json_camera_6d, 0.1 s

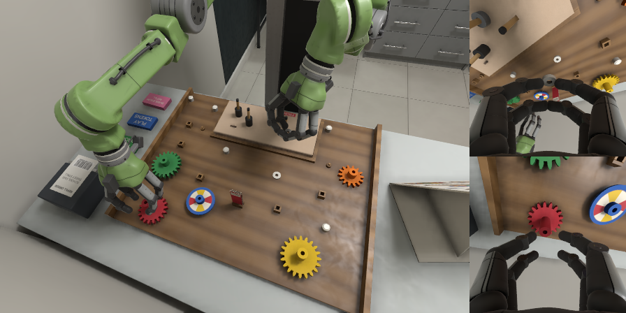R -221 110 554, 6 74 67, 99 3 -13, 34, tips 18 -25 146, 18 25 146, -18 24 146, -18 -24 146. L 113 -54 558, -27 71 65, 55 67 -50, 14, tips 18 17 131, 18 -13 131, -18 -6 128, -18 7 128. Base. Camera 596, -9 -54 -84
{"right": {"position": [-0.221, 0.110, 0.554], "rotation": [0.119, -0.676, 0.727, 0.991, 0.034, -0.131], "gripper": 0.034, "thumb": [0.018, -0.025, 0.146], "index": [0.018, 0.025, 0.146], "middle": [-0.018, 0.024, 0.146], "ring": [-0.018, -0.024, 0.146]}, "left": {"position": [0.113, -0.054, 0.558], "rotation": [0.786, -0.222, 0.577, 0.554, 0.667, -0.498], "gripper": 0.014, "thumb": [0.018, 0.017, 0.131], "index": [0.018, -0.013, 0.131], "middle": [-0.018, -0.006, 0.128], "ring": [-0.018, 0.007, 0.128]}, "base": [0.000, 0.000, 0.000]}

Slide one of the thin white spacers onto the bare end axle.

{"right": {"position": [-0.222, 0.112, 0.553], "rotation": [0.120, -0.670, 0.733, 0.991, 0.037, -0.128], "gripper": 0.034, "thumb": [0.018, -0.025, 0.146], "index": [0.018, 0.025, 0.146], "middle": [-0.018, 0.025, 0.146], "ring": [-0.018, -0.025, 0.146]}, "left": {"position": [0.149, -0.100, 0.586], "rotation": [0.811, -0.199, 0.550, 0.513, 0.693, -0.506], "gripper": 0.000, "thumb": [0.018, 0.010, 0.127], "index": [0.018, -0.004, 0.126], "middle": [-0.018, -0.004, 0.126], "ring": [-0.018, 0.005, 0.126]}, "base": [0.000, 0.000, 0.000]}
